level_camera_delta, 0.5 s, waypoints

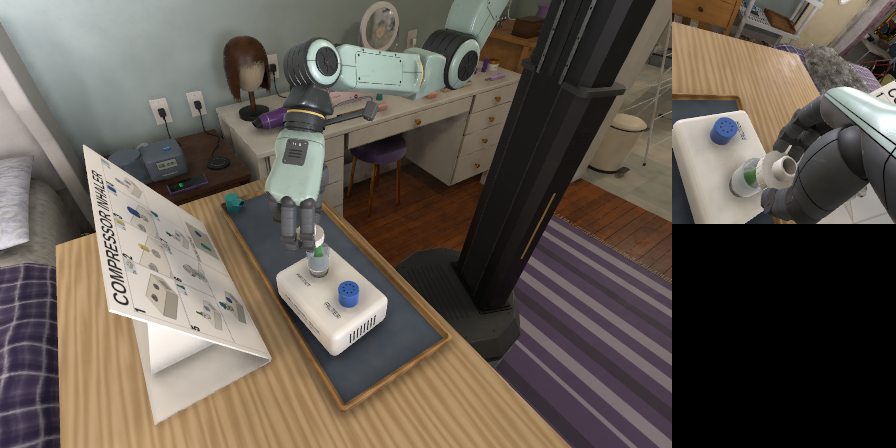R -47 400 436, 0 100 0, -24 0 -97, 42, tips 19 25 148, 31 86 150, 8 86 149, -13 52 68. Camera 574, 0 66 75, 100 0 0

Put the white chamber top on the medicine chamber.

R514513496500500500485t501516497i499492498m500493498r500500500
